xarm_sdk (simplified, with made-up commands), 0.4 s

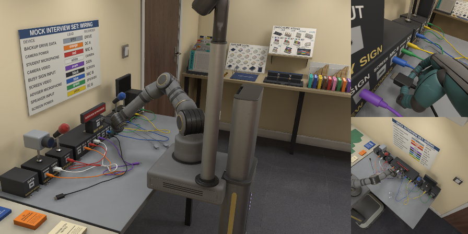R 574 -230 35, 51 0 -86, 0 -100 0, 8, tips 16 24 91, 15 52 92, 6 38 53. Base. Camera -294 1217 806, 31 -88 -36, -94 -34 4
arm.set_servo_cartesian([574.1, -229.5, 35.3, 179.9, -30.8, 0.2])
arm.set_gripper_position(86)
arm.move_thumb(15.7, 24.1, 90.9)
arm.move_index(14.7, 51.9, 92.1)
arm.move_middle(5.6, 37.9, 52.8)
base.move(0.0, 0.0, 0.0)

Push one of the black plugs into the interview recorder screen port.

arm.set_servo_cartesian([579.6, -230.6, 33.7, 179.8, -31.0, 0.3])
arm.set_gripper_position(0)
arm.move_thumb(15.7, 33.1, 86.3)
arm.move_index(16.9, 41.9, 86.6)
arm.move_middle(5.6, 37.9, 52.3)
